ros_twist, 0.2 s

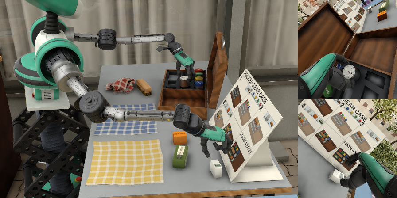R 512 -713 921, 16 -2 -99, 98 -12 16, 47, tips 15 16 125, 24 78 126, 7 78 126, -10 40 66, -22 39 59. L 671 -82 920, 3 -5 -100, -44 90 -6, 45, tips 15 -16 124, 24 -76 125, 6 -75 125, -10 -42 56, -22 -42 51. Base. Camera -50 -1663 1702, 28 84 -46, 94 -33 -3

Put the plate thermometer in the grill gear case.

right_twist: {linear: {x: 0.000, y: 0.000, z: 0.000}, angular: {x: 0.00, y: 0.00, z: 0.00}}
right_gripper: {position: 0.047}
right_thumb: {thumb_x: 0.000, thumb_y: 0.000, thumb_z: 0.000}
right_index: {index_x: 0.000, index_y: 0.000, index_z: 0.000}
right_middle: {middle_x: 0.000, middle_y: 0.000, middle_z: 0.000}
right_ring: {ring_x: 0.000, ring_y: 0.000, ring_z: 0.000}
right_little: {little_x: 0.000, little_y: 0.000, little_z: 0.000}
left_twist: {linear: {x: 0.007, y: -0.005, z: -0.021}, angular: {x: 0.00, y: 0.00, z: 0.00}}
left_gripper: {position: 0.030}
left_thumb: {thumb_x: 0.000, thumb_y: 0.000, thumb_z: 0.000}
left_index: {index_x: 0.000, index_y: 0.000, index_z: 0.000}
left_middle: {middle_x: 0.000, middle_y: 0.000, middle_z: 0.000}
left_ring: {ring_x: 0.000, ring_y: 0.000, ring_z: 0.000}
left_little: {little_x: 0.000, little_y: 0.000, little_z: 0.000}
cmd_vel: {linear: {x: 0.000, y: 0.000}, angular: {z: 0.00}}
